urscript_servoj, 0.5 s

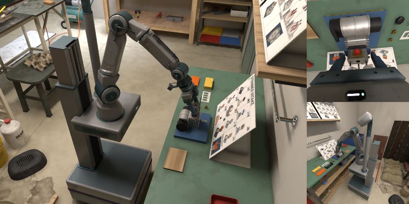R joints -46 12 -45 122 17 26 -11, 537 41 143, 42 2 -91, -2 100 1, 80. Torso joints 383. Base. Camera 621 -967 987, -23 74 -63, 96 30 0
servoj([-0.8079, 0.2015, -0.7860, 2.1275, 0.3045, 0.4495, -0.1997])
rq_move(70)
set_torso([0.383])
set_base([0.000, 0.000, 0.0000])

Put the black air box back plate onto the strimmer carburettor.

servoj([-1.0549, 0.0441, -0.8376, 2.0923, -0.0803, 0.5975, 0.2598])
